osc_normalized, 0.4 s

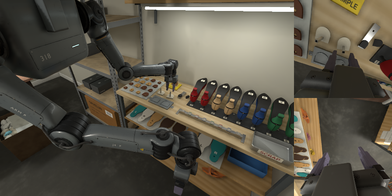R 584 -90 115, 0 0 -100, 0 -100 0, 94. L 384 575 86, 0 0 -100, 100 -4 0, 40. Base. Camera 577 -374 699, -32 75 -59, 93 36 -4

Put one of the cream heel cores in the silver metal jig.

[0.000, 0.000, 0.000, 0.000, 0.000, 0.000, -1.00, 0.006, 0.013, -0.176, 0.000, 0.000, 0.000, 0.15, 0.000, 0.000, 0.000]
